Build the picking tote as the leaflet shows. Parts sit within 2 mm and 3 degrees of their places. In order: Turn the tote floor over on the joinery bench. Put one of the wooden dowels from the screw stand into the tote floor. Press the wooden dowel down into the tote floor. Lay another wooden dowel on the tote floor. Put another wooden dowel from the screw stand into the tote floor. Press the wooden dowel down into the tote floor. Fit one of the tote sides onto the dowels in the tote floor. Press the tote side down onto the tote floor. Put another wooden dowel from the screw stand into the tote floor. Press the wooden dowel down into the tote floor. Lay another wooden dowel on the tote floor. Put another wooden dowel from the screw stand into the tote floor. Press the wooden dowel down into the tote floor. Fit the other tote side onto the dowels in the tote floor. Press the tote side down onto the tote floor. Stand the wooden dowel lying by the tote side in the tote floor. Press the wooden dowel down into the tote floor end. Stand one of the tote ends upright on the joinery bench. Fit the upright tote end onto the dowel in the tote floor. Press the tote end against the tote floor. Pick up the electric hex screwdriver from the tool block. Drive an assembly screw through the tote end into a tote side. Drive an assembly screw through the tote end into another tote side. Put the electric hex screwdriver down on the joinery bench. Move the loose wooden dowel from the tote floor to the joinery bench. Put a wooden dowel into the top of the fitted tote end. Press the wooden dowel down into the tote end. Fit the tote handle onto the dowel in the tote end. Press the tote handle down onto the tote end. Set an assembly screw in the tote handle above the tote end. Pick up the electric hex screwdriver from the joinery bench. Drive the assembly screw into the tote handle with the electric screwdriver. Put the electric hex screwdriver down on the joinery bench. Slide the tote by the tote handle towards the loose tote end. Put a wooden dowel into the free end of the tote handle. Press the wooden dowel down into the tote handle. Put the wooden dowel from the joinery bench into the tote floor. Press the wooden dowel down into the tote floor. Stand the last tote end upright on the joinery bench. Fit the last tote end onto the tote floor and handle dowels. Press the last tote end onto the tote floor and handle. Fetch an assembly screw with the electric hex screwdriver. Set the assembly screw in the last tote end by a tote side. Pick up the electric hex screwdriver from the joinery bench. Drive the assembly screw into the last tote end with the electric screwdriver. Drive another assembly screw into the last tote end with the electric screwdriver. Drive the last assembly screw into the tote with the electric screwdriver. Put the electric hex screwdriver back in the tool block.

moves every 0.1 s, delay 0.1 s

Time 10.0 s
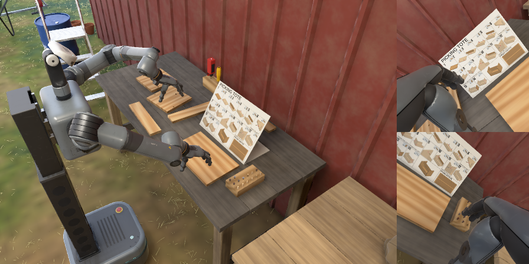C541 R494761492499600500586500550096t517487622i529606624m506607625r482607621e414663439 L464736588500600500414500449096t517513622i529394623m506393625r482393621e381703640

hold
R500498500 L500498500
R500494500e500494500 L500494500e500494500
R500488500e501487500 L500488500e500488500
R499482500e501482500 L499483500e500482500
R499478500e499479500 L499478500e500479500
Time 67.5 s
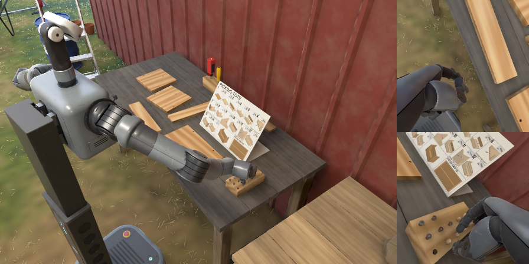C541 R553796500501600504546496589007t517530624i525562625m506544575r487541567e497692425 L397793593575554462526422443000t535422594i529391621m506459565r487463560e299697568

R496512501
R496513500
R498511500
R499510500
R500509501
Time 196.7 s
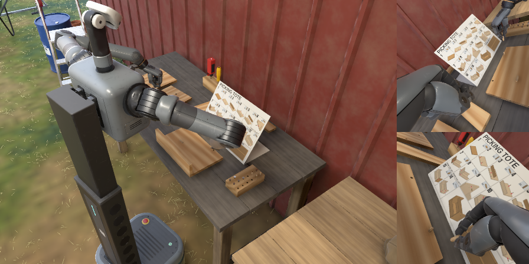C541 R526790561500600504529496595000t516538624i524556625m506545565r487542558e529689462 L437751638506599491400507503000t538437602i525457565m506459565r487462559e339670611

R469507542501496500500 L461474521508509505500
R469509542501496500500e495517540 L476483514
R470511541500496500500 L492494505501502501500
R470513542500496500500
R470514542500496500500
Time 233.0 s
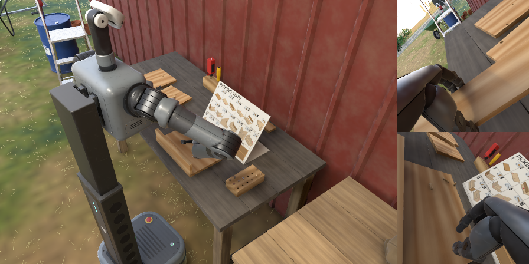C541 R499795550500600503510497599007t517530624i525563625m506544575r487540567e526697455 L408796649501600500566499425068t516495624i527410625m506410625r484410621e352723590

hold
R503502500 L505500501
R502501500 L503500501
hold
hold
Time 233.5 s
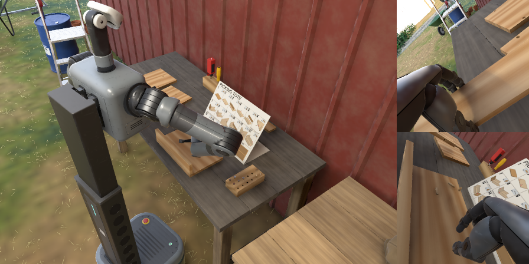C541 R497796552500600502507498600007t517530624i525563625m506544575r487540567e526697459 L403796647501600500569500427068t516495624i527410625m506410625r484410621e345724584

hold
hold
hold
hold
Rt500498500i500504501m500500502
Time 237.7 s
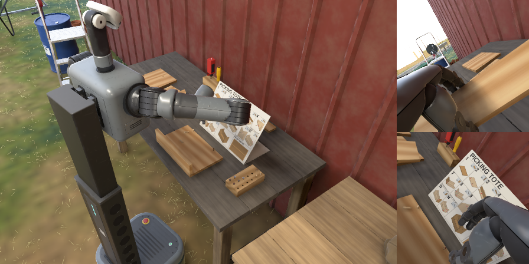C541 R510755569485598491554516583049t517514624i527580625m506581625r484581621e534672471 L430783630510591540535534413068t516495624i527411625m506410625r484410621e348726583

R515454519494516504500t501509499i499492499m500498499 L530486479514514499500
R513458517495515504500t500501500i500499500m500497500 L529486479513514499500
R507473511497509503500t500508499i500496499m500496500 L529487479513513499500e514503506
Rt500497500i500503500m500499500 L529487479513513499500
R501499500t500497500 L529486479514513499500t507443483i498532495r500510500
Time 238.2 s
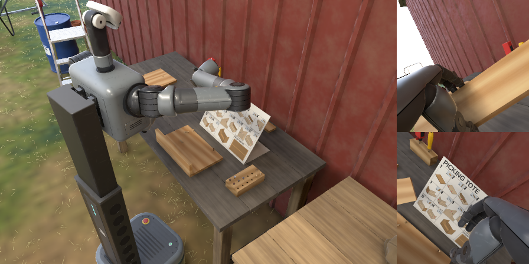C541 R516735577476596488570526567040t517520623i526575624m506578624r485579621e535662479 L447775619522578558514556418068t515495624i527411625m506410625r484410621e354728584

L529486479514513499500
L529486480513513499500
L529487480513514499500e517500508
L528487481513514499500e518499509
L529487481513513499500e519499508
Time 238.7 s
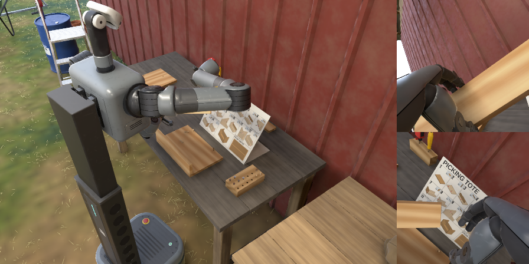C541 R516735577476596488570526567045t517516623i526577625m506578624r485579621e535662479 L464767608539561569495576435068t515495624i527411625m506411625r484410621e364730587

L529487480513513499500
L529486480513514499500
L528486481513513499500
L528486481513513499500t508443483r500510500
L529487481513513499500
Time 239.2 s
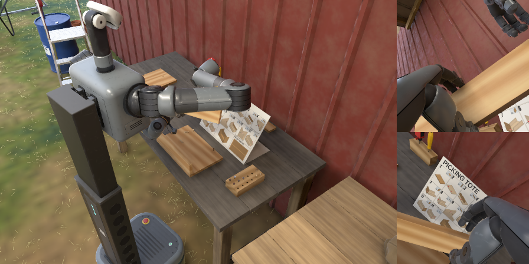C541 R516735577476596488570526567045t517516623i526577625m506578624r485579621e535662479 L481760598556543570482590459068t515495624i527411625m506411625r484410621e374729591

L529487482513514499500r500510500
L529486481513514499500r500509500e523492511
L527487482512512500500e522491510
L516492489507508500500
L504497497
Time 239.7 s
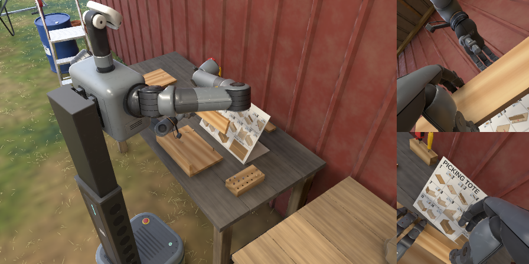C541 R516735577476596488570526567045t517516623i526577625m506578624r485579621e535662479 L497752588572527564476596487068t517495624i527411625m506411625r484411621e386726595

L499499500i498532495r500509500
hold
Li498532495r500509500
Li498532495r500509500
R501500499 Li498532495r500509500
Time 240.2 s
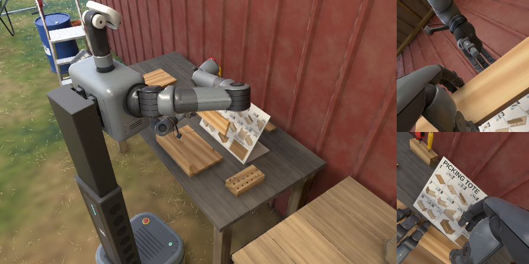C541 R516735577476596488570526567045t517516623i526577625m506578624r485579621e535662479 L497752588573526563476596488068t517495624i527411625m506411625r484411621e387725596

L501499499i498531495r499509500
R500500499 Lr499509500
Lr499509500
Lr499509500
Lr499509500
R498505499499502499500 Lr499509500
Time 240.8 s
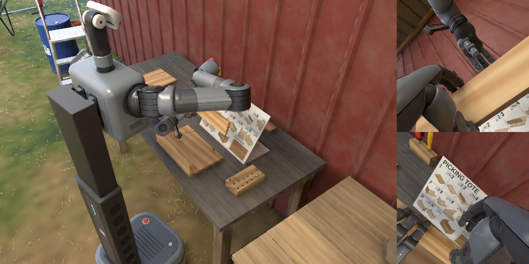C541 R516735576476596488570526567045t517516623i526577625m506578624r485579621e535662479 L498752587573526563476596488068t517495624i527411625m506411625r484411621e387726596

R494513496498504499500 Lr499509500
R492519495498503499500 Lr499509500
R493520495e500507503 Li498531496r499509500
R494520496500501500500e500508503 Li498531496r499509500
R495519497e500508503 Li498532496r499509500
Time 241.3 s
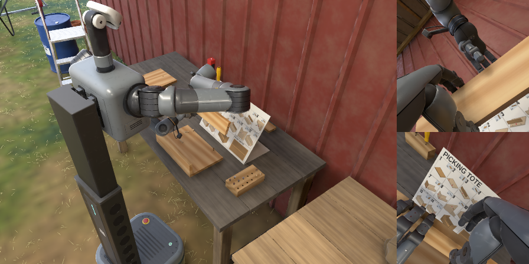C541 R514743575477596486573526564045t517516623i526577625m506578624r485578621e535665481 L498752587573527563476596487068t517495624i527411625m506411625r484411621e387726596

R497514498e500508501 Li498532496r499509500
R498506499e500502501 Li498532496r499509500
Li498532496r499509500
Li498532496r499509500
Rt500505500i500495500m500495500r500495500 Li498532496r499509500
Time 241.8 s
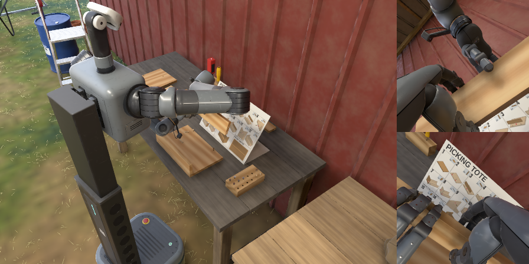C541 R512749574477596487573526563045t517516623i526577625m506578624r485578621e535668481 L498752588573527563476596487068t517495624i527411625m506411625r484411621e387726596

Li498532496r499509500
Rt500505500r500494500 Li498532496r499509500
Rt500504500i500496500m500496500r501494500 Li498532496r499509500
Rt500504500i500496500m500496500r501494500 Li498532496r499509500
Ri500496500m500496500r501494500 Li498532496r499509500
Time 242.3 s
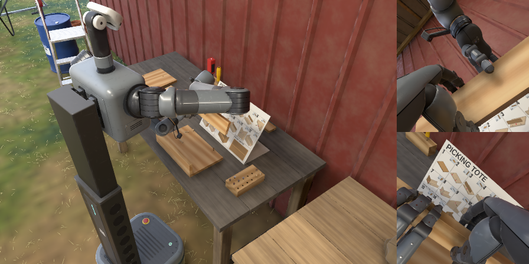C541 R512749574477596487573526563035t517521624i526572625m506573624r485572621e535668481 L498752587573526563476596488068t517495624i527411625m506411625r484411621e387726596

Rt500504500i500496500m500496500r501494500 Li498532496r499509500
Rt500504500i500496500m500496500r501494500 Li498532496r499509500
Rt500504500i500496500m500496500r501494500 Li498532496r499509500
Rt500504500i500496500m500496500r501494499 Li498532496r499509500
Rt500504500i500496500m500496500r501494499 Li498532496r499509500
